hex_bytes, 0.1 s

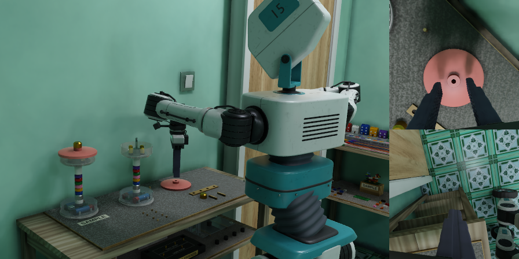R 357 515 1844, 0 100 0, 44 0 -90, 0. L -58 554 1704, 0 100 0, -11 0 99, 44. Base. Camera 621, 1 21 98, 100 -3 0

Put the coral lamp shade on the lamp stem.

800800800800800800FF17FA7FD879800800800A82800800800
